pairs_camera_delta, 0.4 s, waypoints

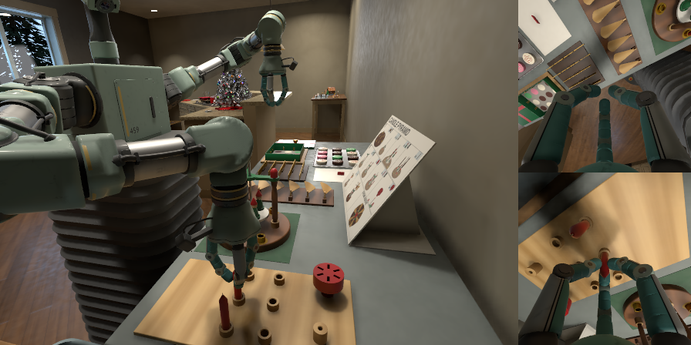R -40 185 482, 4 94 33, -28 -30 91, 11, tips 0 -14 147, 12 6 147, -11 6 147. L 50 -249 944, 4 94 33, -25 33 -91, 14, tips 0 15 147, 13 -8 147, -13 -8 147. Base. Camera 401, -4 -94 -33

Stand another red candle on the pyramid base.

R: position x=+0 y=-18 z=-1 grip=-11 thumb thumb_x=+0 thumb_y=+15 thumb_z=-8 index index_x=-18 index_y=-10 index_z=-12 middle middle_x=+20 middle_y=-11 middle_z=-14 | L: position x=+0 y=+0 z=+0 rotation rx=-0.1 ry=+0.0 rz=+0.0 thumb thumb_x=+0 thumb_y=+0 thumb_z=+0 index index_x=+0 index_y=+0 index_z=+0 middle middle_x=+0 middle_y=+0 middle_z=+0 | base forward=+0 left=+0 turn_left=+0.0
